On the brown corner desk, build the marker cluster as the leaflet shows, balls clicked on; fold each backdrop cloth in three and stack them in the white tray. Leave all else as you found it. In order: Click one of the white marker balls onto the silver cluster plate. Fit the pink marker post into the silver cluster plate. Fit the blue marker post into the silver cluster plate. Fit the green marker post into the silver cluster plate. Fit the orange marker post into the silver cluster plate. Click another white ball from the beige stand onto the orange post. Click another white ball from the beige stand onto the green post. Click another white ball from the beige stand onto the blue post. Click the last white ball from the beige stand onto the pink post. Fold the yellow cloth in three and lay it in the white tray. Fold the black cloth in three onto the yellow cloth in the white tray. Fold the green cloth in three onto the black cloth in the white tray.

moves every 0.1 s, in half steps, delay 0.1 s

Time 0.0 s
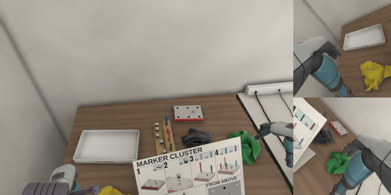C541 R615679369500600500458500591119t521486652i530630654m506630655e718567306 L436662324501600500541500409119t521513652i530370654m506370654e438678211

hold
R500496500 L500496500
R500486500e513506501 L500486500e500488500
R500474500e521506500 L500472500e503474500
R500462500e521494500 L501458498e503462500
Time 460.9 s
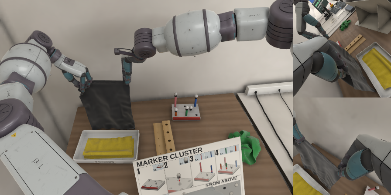C541 R469640442476596488474505596000t519547654i526561654m506559654e600564397 L420644438501599514400500508000t518449653i533439655m506434657e415589330

R500516461 L495516462
R499516462 L496516463
R500514465 L498514464
R501516463e500498500 L499516462
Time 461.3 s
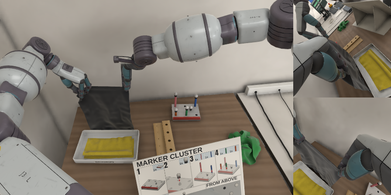C541 R469643435476596489474505596000t519547654i526561654m506559654e601563397 L420647431500599514400499508000t518449653i533439655m506434657e409591321

R501514463e500496500 L497514461
R499514462e498498499 L497514461
R498514464e498502499 L496514463
R499518467e497504501 L497516466
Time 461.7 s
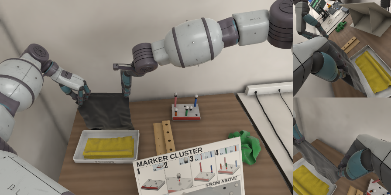C541 R469646427476596488474505596000t519547654i526561654m506559654e601563397 L419650424500599514400499507000t518449653i533439655m506434657e404593313

R500524468e497508501 L498522468
R499528469e496512502 L498528471
R497524473e496510500 L497524473
R500532472e495514501 L498532471
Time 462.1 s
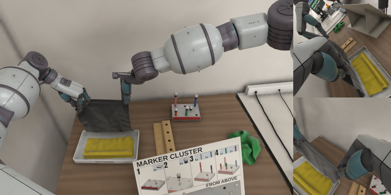C541 R468650421476596489474505596000t519547654i526561654m506559654e600565397 L419654417500599514400499507000t517449653i533439655m506434657e401594306

R499530474 L497528473
R499530474 L497528473
R500530472 L497528473
R501528475 L497528473
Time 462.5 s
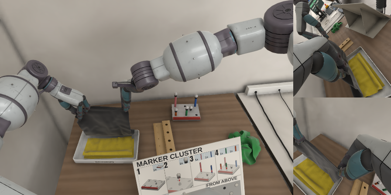C541 R468656415476596488473505596000t519547654i526561654m506559654e599568398 L419661411501599514400500507000t517449653i533439655m506434657e399596301

R500530472 L498528471e490502473
R499528469 L498528471e490500473
R499526469 L497524470
R499524469e491508499 L499524467
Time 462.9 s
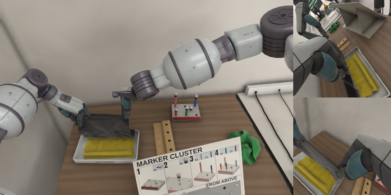C541 R468662410476596488474505596000t519547654i526561654m506559654e597571398 L418666406501599514400499507000t518449653i533439655m506434657e397597295

R499520467e491506499 L499520467
R498512464e491504499 L497512466
R499510462e493504500 L497510461
R499504462e491500499 L497504461
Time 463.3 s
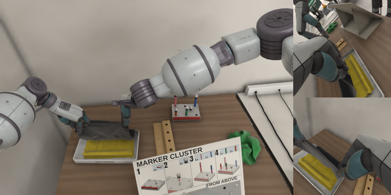C541 R468666403476596488474505596000t519547654i526561654m506559654e596573398 L418671399501599514400499507000t517449653i533439655m506434657e395598289

R499502462e492500498 L498502460
R500504461e492502498 L498502460
R499508462e489504498 L499506462
R499510469e491504499 L499508469
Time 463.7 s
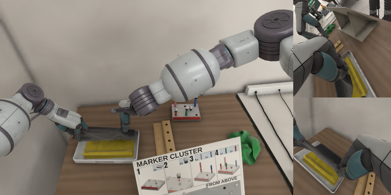C541 R467667395476596488473505596000t519547654i526561654m506559654e594574397 L418671391500599514400499507000t518449653i533439655m506434657e393597281

R499506478 L499506478
R500500488 L497502489
hold
L501500498
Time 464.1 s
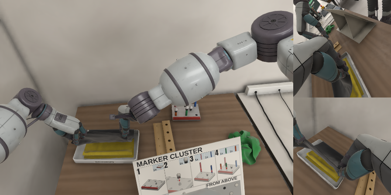C541 R467668390476596488474505596000t519547654i526561654m506559654e592574397 L417673387501599514400500507000t518449653i533439655m506434657e392596277

hold
hold
hold
hold
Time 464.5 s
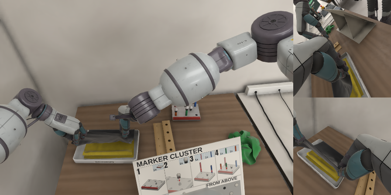C541 R467668390476596488474505596000t519547654i526561654m506559654e592574397 L418673386501599514400500507000t518449653i533439655m506434657e392597277

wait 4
R500500500 L499500497
R499502497498500499500 L500500496
R500502493 L501500491
R501500491496500500500 L500500488
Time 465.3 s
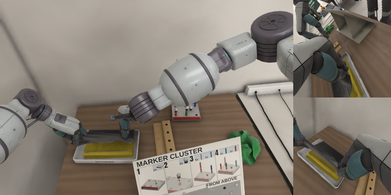C541 R467668390477596488474506596000t519547654i526561654m506559654e592575397 L418673386501599514400500507000t517449653i533439655m506434657e392597276

R502500489 L498502487
R502502489496498500500 L498502487
R500502488497498498500 L500502488
R500502488497500498500 L499500490
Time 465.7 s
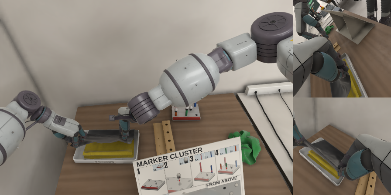C541 R467669388477596485473508596000t519547654i526561654m506559654e592575397 L417673383501599514400500507000t518449653i533439655m506434657e391596274

R498500487496500500500 L499500490
R500502488496500500500 L498500487
R501500491 L499500490
R501500494498500499500e494492499 L500500493
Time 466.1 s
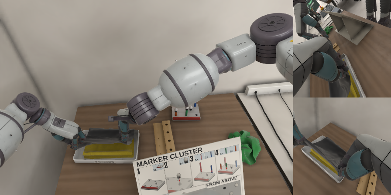C541 R467669385478596482473511596000t519547654i526561654m506559654e592576397 L417673381501599514400500507000t518449653i533439655m506434657e391596272

hold
R500500500
hold
hold
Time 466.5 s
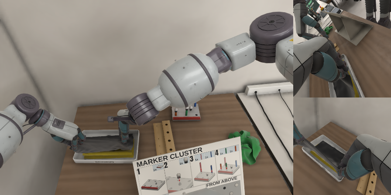C541 R467669384478596482473512596000t519547654i526561654m506559654e591575397 L417673380501599514400500507000t518449653i533439655m506434657e391596271

L500500500
hold
hold
hold
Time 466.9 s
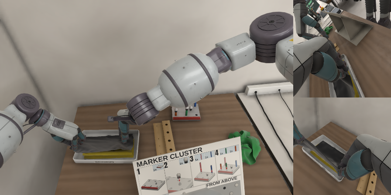C541 R467669384478596482473512596000t519547654i526561654m506559654e591575397 L417673380501599514400500507000t517449653i533439655m506434657e391596271

hold
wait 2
R500500507 L499500506
R500502516 L498502515
R500502528502500501500 L499502525
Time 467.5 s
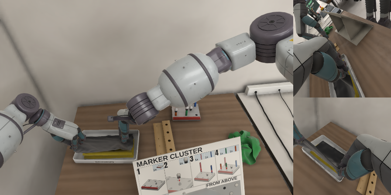C541 R467669385478596482473512596000t519547654i526561654m506559654e591575397 L417673381501599514400500507000t518449653i533439655m506434657e391596271

R500502535504500500500 L500502532
R502502540504500500500 L500502535
R500502539503500502500e506498501 L500502535
R500502539503500502500 L500502535
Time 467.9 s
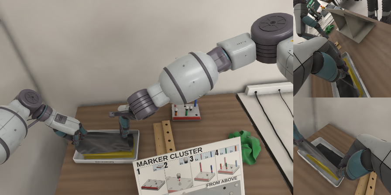C541 R467669392478596484473510596000t519547654i526561654m506559654e592576397 L417674387501599514400500507000t517449653i533439655m506434657e392598277

R501502538504500500500 L500502535e508500535
R502508536 L500506532
R502512536502500501500 L500510532
R502516536 L501518531
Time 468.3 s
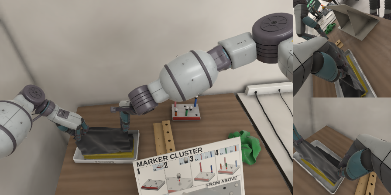C541 R466670399477596486474508596000t519547654i526561654m506559654e593576398 L418674394501599514400500507000t518449653i533439655m506434656e393598284

R502518536e503508499 L502520532
R503520534 L501520531
R501518533 L501518531
R502520532 L501520531
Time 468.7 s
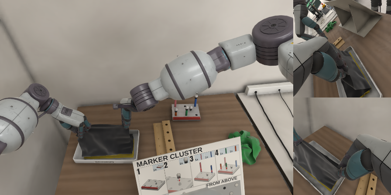C541 R467674407477596486473508596000t519547654i526561654m506559654e594578398 L418678401501599514400500507000t518449653i533439655m506434657e396601291

R503520534 L501518531
R503520534 L500518532
R503520534e497510501 L501520531
R501518533e497506501 L501520531
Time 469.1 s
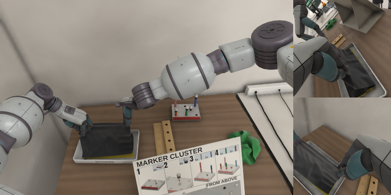C541 R467678414477596486473508596000t519547654i526561654m506559654e595582398 L418683407501599514400500507000t518449653i533439655m506434657e399604298

R501520533 L500520528
R502524532 L500522528
R503526530 L500526528
R503528527 L503528527e519508534
